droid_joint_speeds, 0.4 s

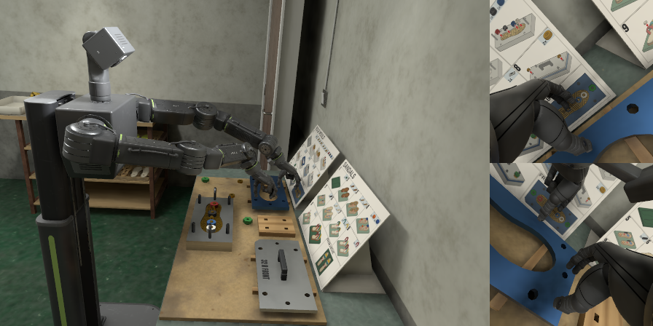R joints 77 -15 -95 42 48 -64 71, 622 138 77, -2 -1 -100, 100 -3 -2, 45, tips 12 11 105, 20 69 105, 6 69 105, -8 34 55, -18 33 50. L joints 86 23 -114 43 89 -35 29, 733 236 77, 0 0 -100, -100 0 0, 58, tips 12 -4 105, 20 -75 106, 5 -74 105, -9 -34 56, -18 -33 50. Torso joints 742. Base. Camera 482 -1165 714, 4 93 -36, 100 -2 6

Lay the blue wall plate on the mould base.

[0.00, 0.00, 0.00, 0.01, 0.00, -0.01, 0.01, 0.43, 0.000, 0.000, 0.000, 0.000, 0.000, 0.000, 0.000, 0.000, 0.000, 0.000, 0.000, 0.000, 0.000, 0.000, 0.000, 0.01, 0.02, 0.00, 0.03, -0.01, 0.01, 0.01, 0.28, 0.000, 0.000, 0.000, 0.000, 0.000, 0.000, 0.000, 0.000, 0.000, 0.000, 0.000, 0.000, 0.000, 0.000, 0.000, 0.000, -0.041, 0.127, -0.006]
